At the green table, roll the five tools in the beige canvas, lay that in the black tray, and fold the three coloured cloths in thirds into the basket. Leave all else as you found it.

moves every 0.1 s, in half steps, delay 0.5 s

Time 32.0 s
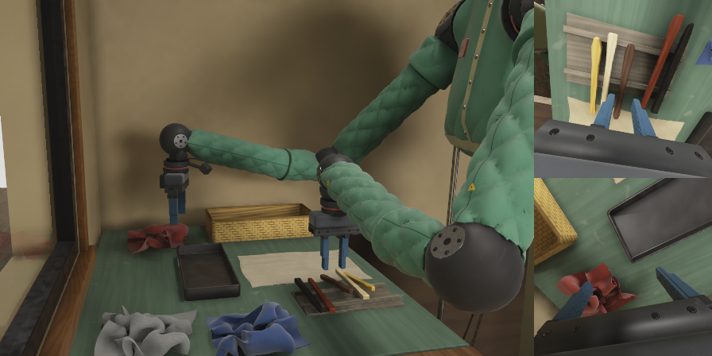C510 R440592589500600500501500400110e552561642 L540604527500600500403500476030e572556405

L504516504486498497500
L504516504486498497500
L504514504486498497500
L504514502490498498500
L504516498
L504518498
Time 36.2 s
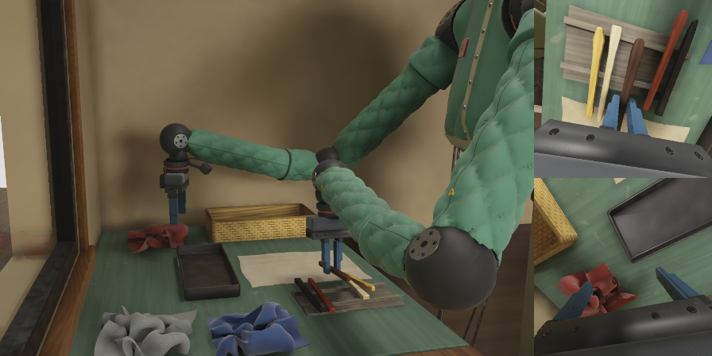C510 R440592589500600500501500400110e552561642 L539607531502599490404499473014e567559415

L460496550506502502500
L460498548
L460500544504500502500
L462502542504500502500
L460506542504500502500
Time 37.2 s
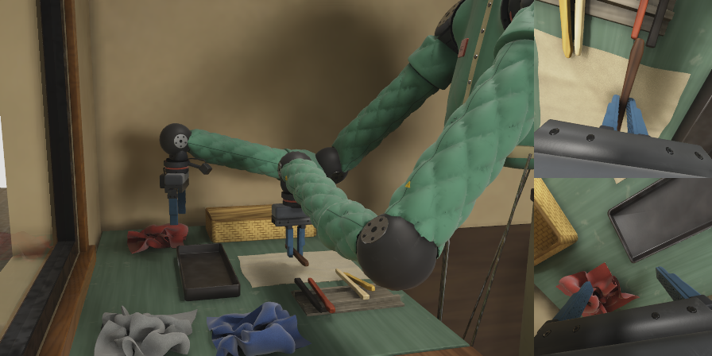C510 R440592589500600500501500400110e552561642 L517606556501600498403500475014e553561436

L494512506
L496514502
L498516502
L500516502
L500516502
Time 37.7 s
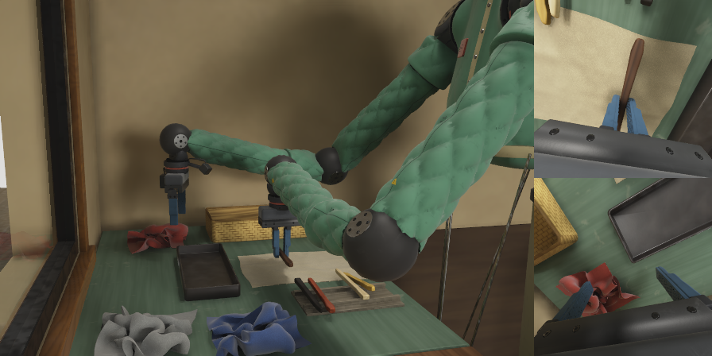C510 R440592589500600500501500400110e552561642 L510610563500600500403500476014e550561444

L500508500
L502502498
hold
hold
hold
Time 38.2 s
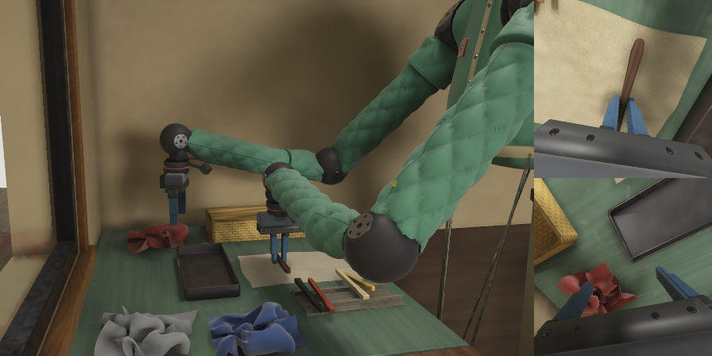C510 R440592589500600500501500400110e552561642 L509615564500600500403500476014e551563445

hold
hold
L500496498
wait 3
L502498498
L502500498
L502502498
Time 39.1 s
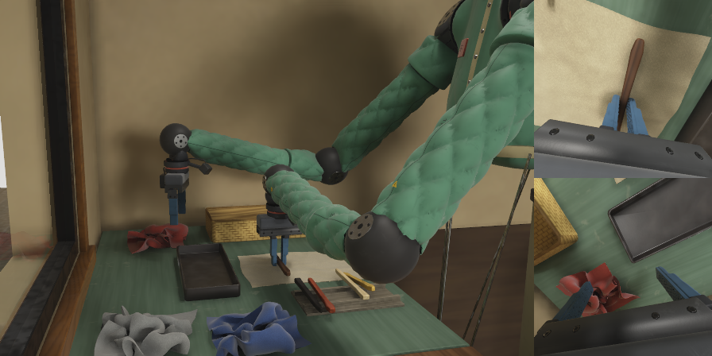C510 R440592589500600500501500400110e552561642 L509615564500600500403500476014e551563445

L502502498
L502502498
hold
L502502498
L502502500
L502502500
L502498498
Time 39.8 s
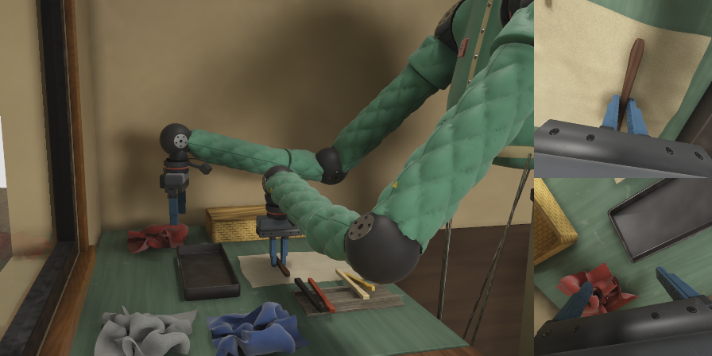C510 R440592589500600500501500400110e552561642 L509616564500600500403500476014e552563445

hold
hold
hold
hold
hold
L502496500500500500515
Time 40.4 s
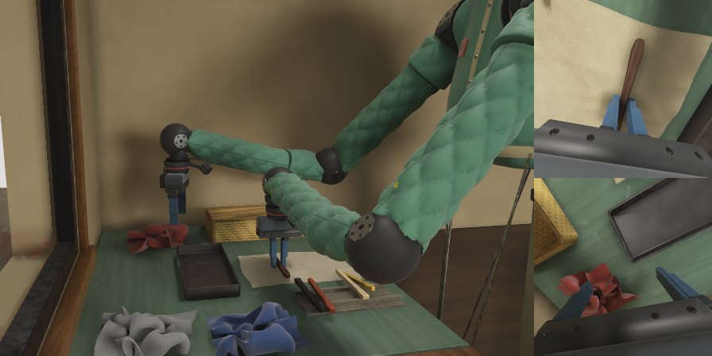C510 R440592589500600500501500400110e552561642 L509617563500600500403500476014e552563445

L502496500500500500512
hold
hold
L502496498
hold
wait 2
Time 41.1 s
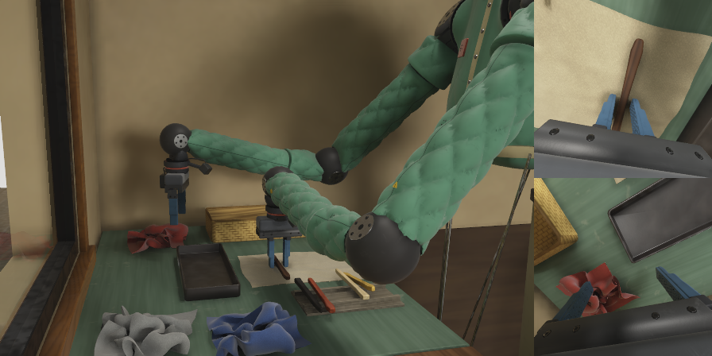C510 R440592589500600500501500400110e552561642 L509617564500600500403500476026e552563445

hold
hold
L502494498
L502486498
L502478498
L502476498
L502480498
L502488500
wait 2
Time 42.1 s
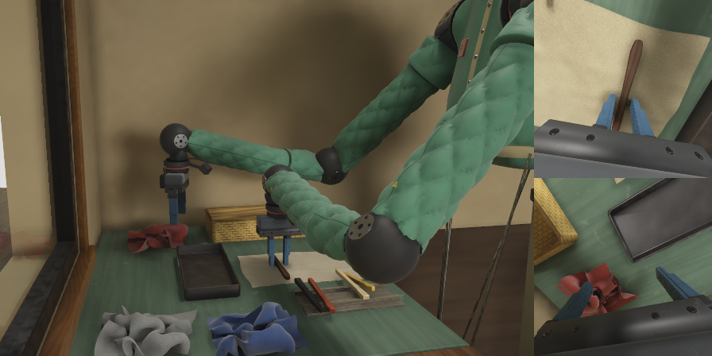C510 R440592589500600500501500400110e552561642 L509614564500600500403500476026e551562445

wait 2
L506482494
L509470488
L513466481
L519472477
L525478471
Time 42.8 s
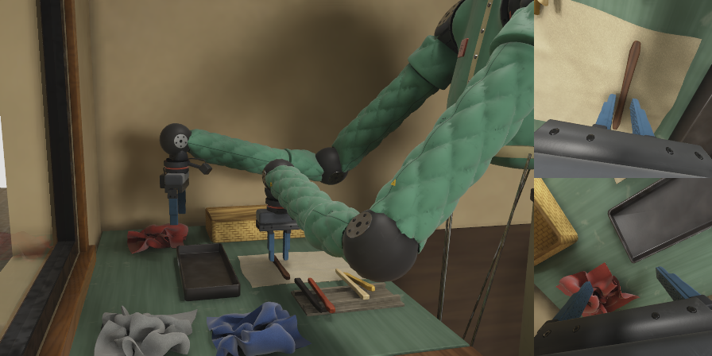C510 R440592589500600500501500400110e552561642 L509612564500600500403500476026e551562445

L532482463500500500503
L540486450
L547486442500500500504
L553488432
L557488429
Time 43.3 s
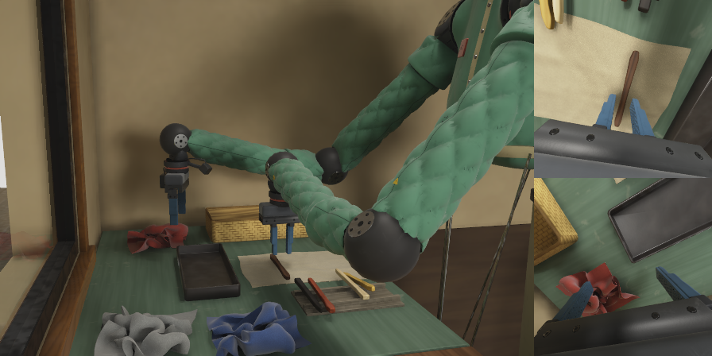C510 R440592589500600500501500400110e552561642 L512606560500600500403500476026e551561440

L559492427
L559492427500500500504
L555494431
L551496438
L544498444
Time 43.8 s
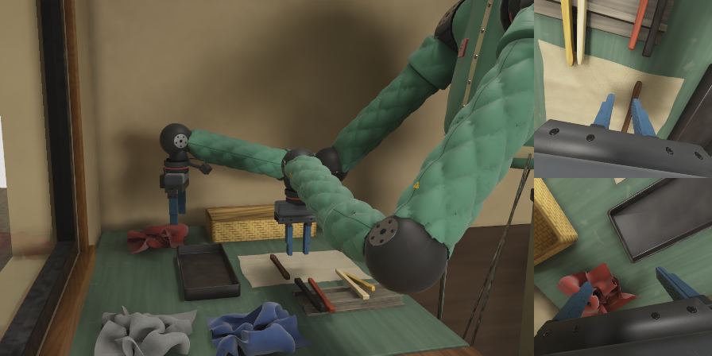C510 R440592589500600500501500400110e552561642 L523603546499600500403499476030e560560424

L544500446498500498500
L540500450
L538500454
L538502454
L536504454
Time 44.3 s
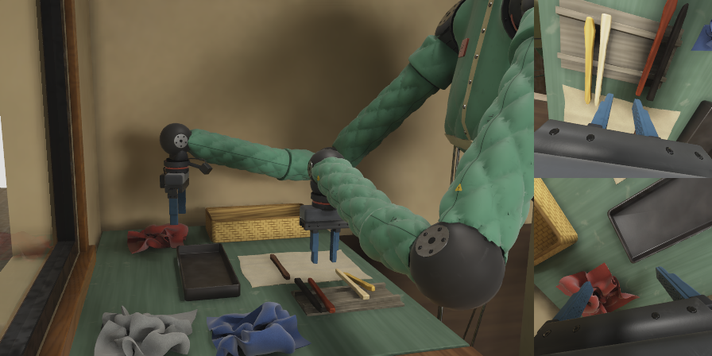C510 R440592589500600500501500400110e552561642 L537601528499600501403499476034e571556406

L534506456
L534508458
L532510461
L529510467
L519506479
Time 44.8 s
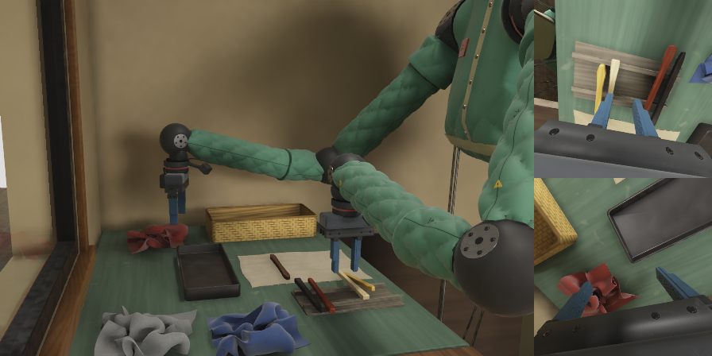C510 R440592588500600500501500400110e552561642 L547602515500600500403500476034e581551393

hold
hold
hold
hold
hold
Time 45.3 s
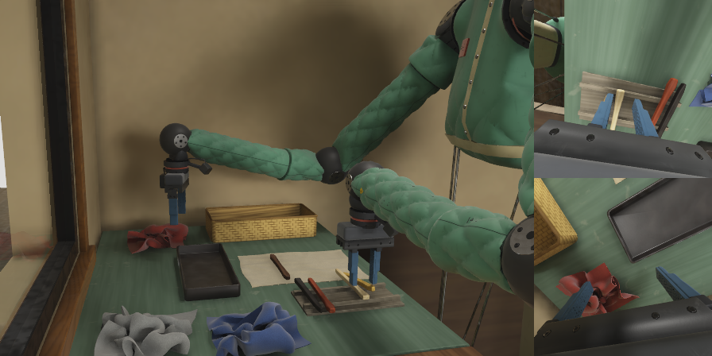C510 R440592588500600500501500400110e552561642 L555605505500600500403500476034e589547384

L504498504
hold
hold
hold
L500498502500500500497
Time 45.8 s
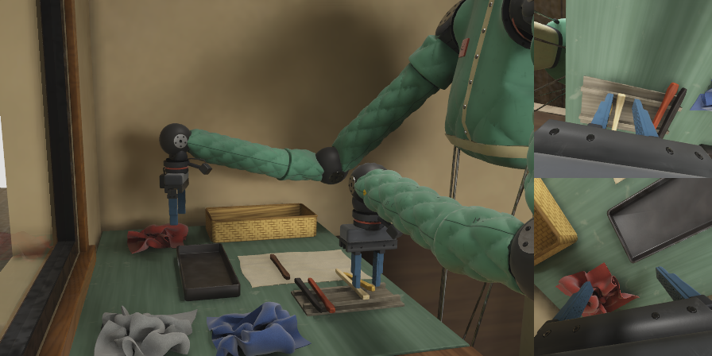C510 R440592588500600500501500400110e552561642 L555605505500600500403500476034e589547384

L496500506
L494502510
L494502510
L494502510
L494502510500498500500
L494502510500498500497
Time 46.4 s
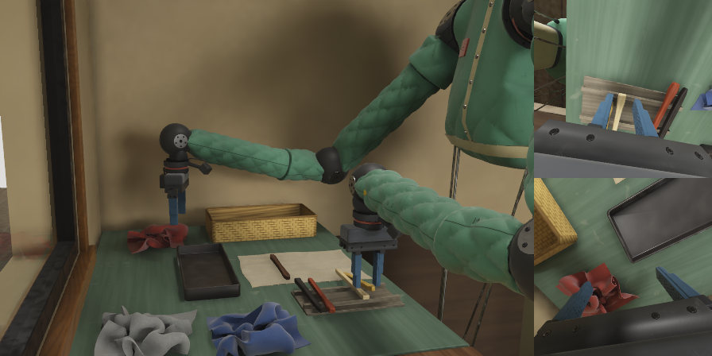C510 R440592588500600500501500400110e552561642 L555605505500600500403500476031e589547385

L494500508
L494500510
L494502510e484500509
L494502508
L492502508500498500500
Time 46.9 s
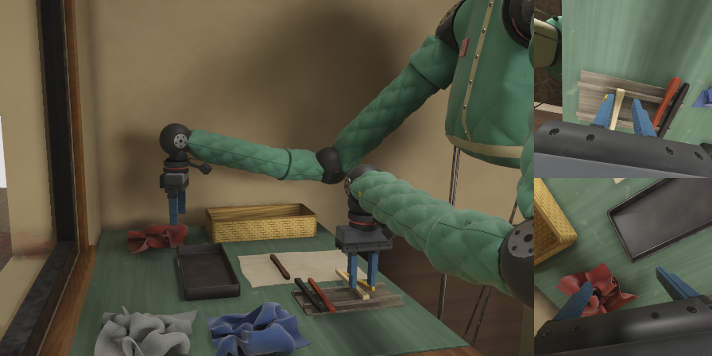C510 R440592588500600500501500400110e552561642 L553606508500600500403500475028e587549387

L494502510
L498504510
L500506508
L500508508
L502504508
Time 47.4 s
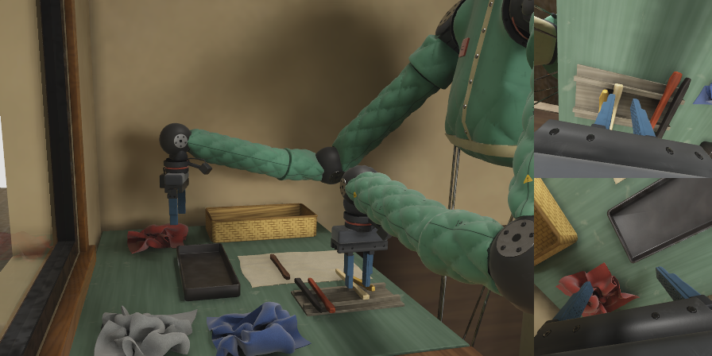C510 R440592588500600500501500400110e552561642 L551607510500600500403500474028e585550389

L508502508
L510498506
L512498505
L510498506
L512498507
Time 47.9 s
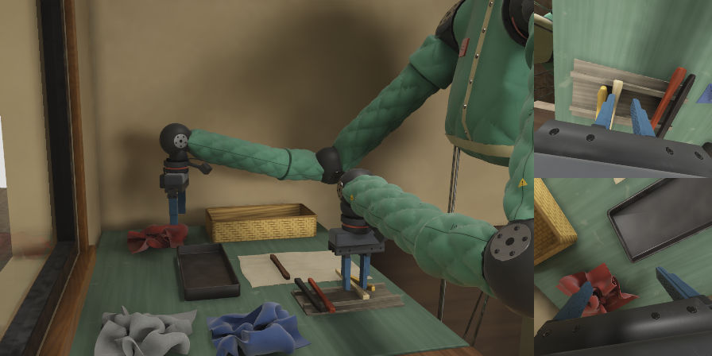C510 R440592588500600500501500400110e552561642 L550609512500600500403500474028e585551391

L508500508
L504504510
L500506510
L501504512
L500504510
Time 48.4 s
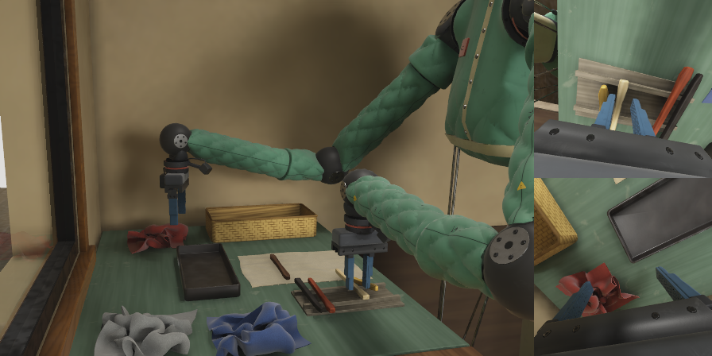C510 R440592588500600500501500400110e552561642 L553609513500600500403500474028e585553392

L500506510
L498506510
L498504510
L498504510
L500506510
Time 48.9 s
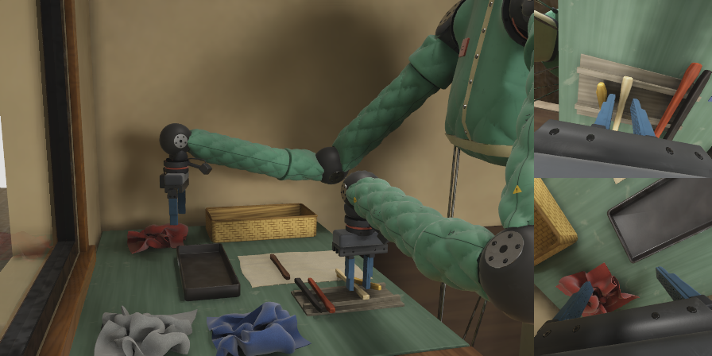C510 R440592588500600500501500400110e552561642 L553611516500600500403500474028e585554394

L500506510
L500502508
hold
L502498502
hold
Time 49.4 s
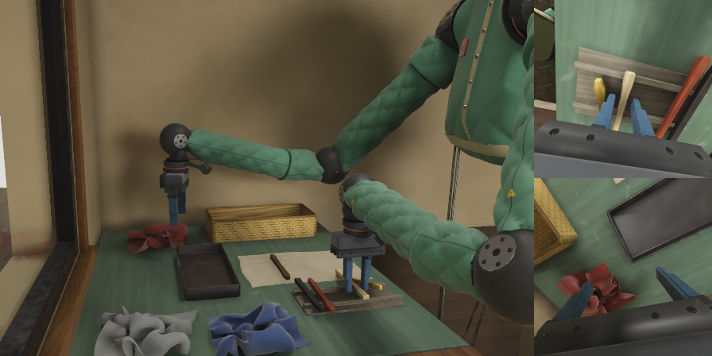C510 R440592588500600500501500400110e552561642 L552613518500600500403500474028e584556397

L502498500500500500496
hold
L502498500500500500496
L502498502500500500496
hold
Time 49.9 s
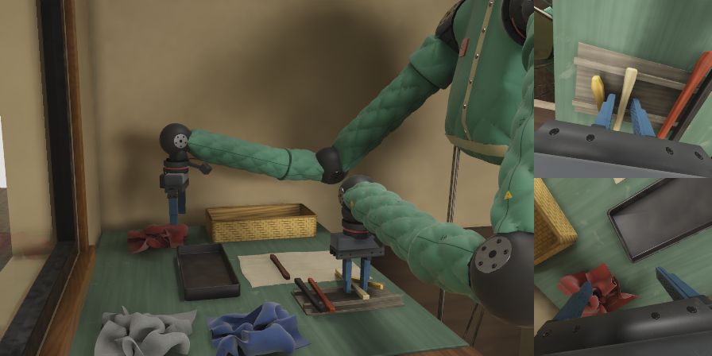C510 R440592589500600500501500400110e552561642 L552614519500600500403500474028e584557397

L502498502500500500496
L502498500500500500496
hold
L500498500500500502496
L500498502500500502496
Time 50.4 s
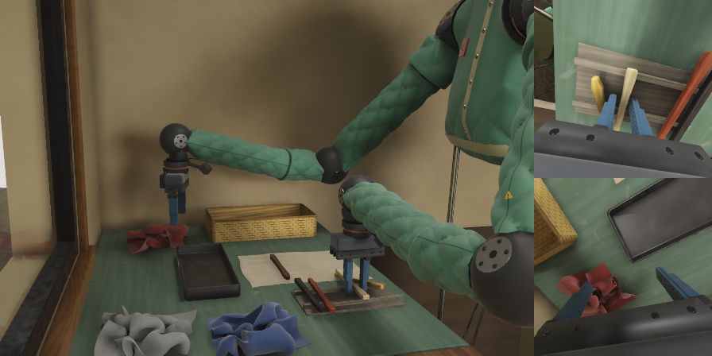C510 R440592589500600500501500400110e552561642 L552614519500600500403501474020e584557397

hold
L502496500500500500496
L502496500
L502498500500500500496
hold
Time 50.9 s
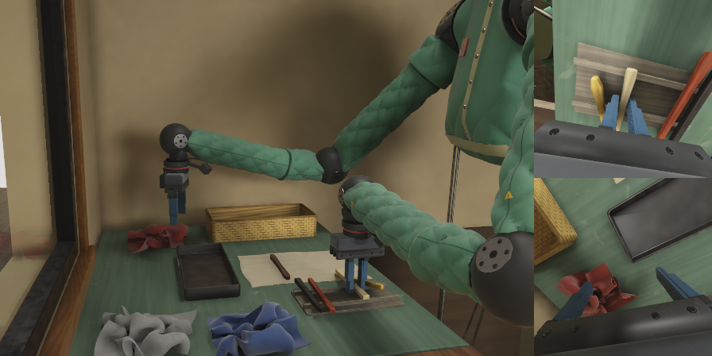C510 R440592589500600500501500400110e552561642 L552614519500600500403500474013e584557397

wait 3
L502486502
L502474502498500500500
L500470502
L500472504
L498476504
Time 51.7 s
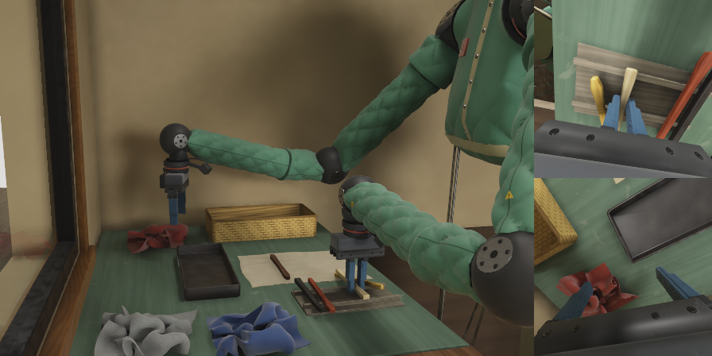C510 R440592589500600500501500400110e552561642 L552614519500600501403500474013e584557397

L496480506
L491484514
L483486523500502500500
L472486535
L462488548
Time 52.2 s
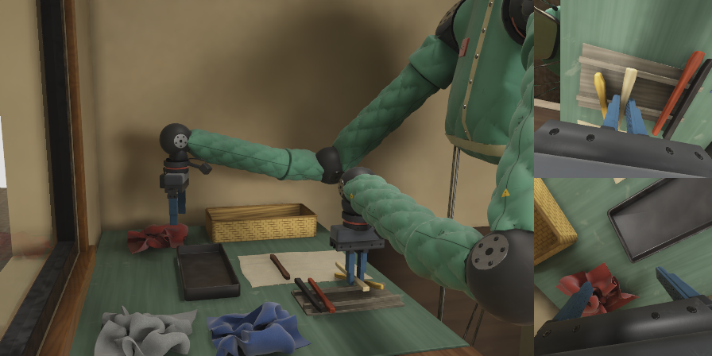C510 R440592589500600500501500400110e552561642 L552608519500600500403500474013e582556398

L454488556
L451490558
L453492558
L454494556
L458498552
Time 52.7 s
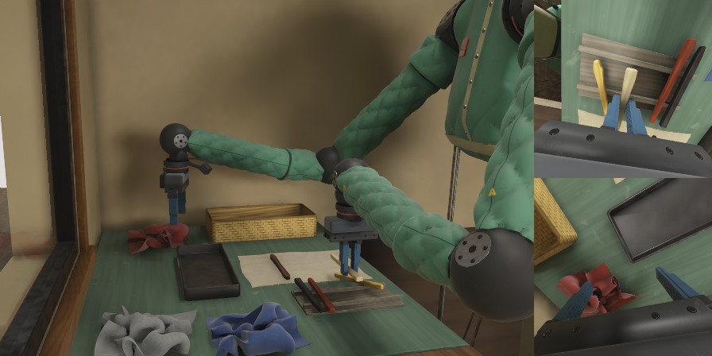C510 R440592589500600500501500400110e552561642 L546605525500600500403500475013e575558405

L458502550
L460506548500502502500
L458508550
L462512546
L466514540
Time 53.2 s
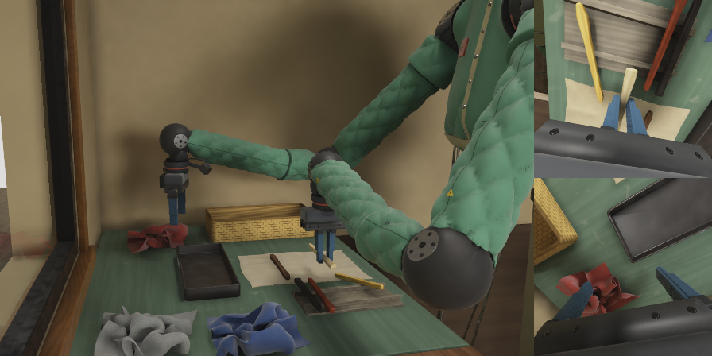C510 R440592589500600500501500400110e552561642 L534603539500600500403500475013e564561420

L473514531
L481514523
L490514510
L496514504
L500514500
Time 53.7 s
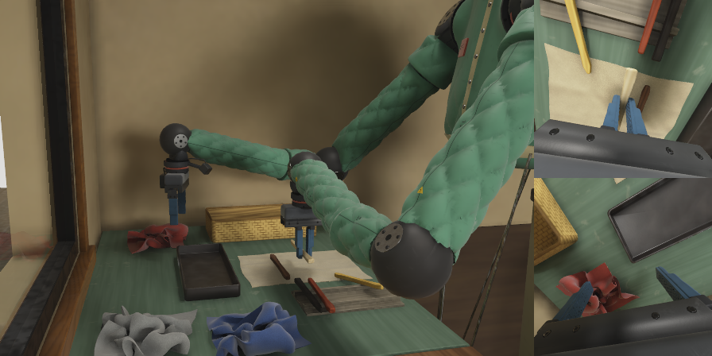C510 R440592589500600500501500400110e552561642 L523606552500600499403500476013e557563433

L500514500
L500514500
L500514502
L502516500
L502516500
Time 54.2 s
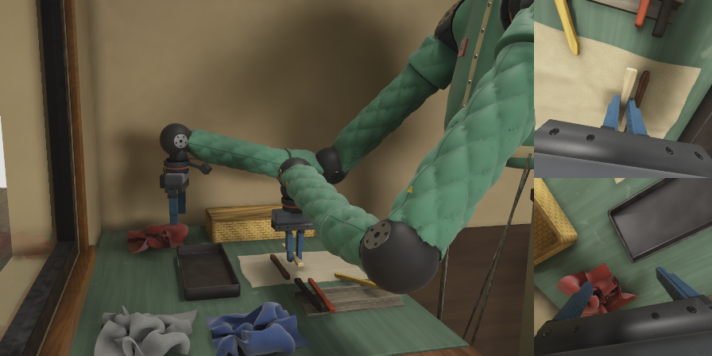C510 R440592589500600500501500400110e552561642 L519611556500600499403500476013e557564437

hold
hold
hold
L502498498
hold
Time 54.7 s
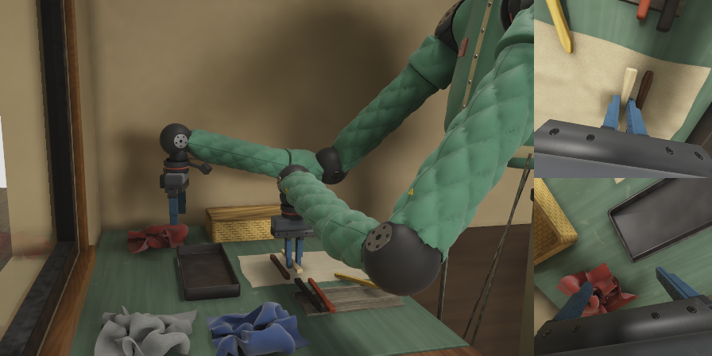C510 R440592589500600500501500400110e552561642 L519616557500600499403500476013e558565437

L502498496
L502498496
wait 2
L502498498500500500515
L502498498500500500506
hold
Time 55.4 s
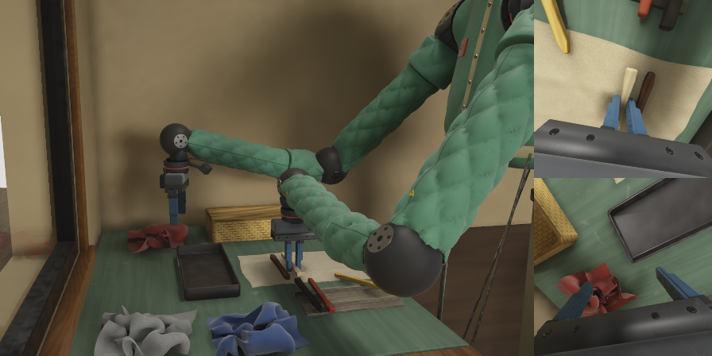C510 R440592589500600500501500400110e552561642 L519616556500600499403500476013e558565437

L502496500500500500496
hold
hold
L502498498500500500495
hold
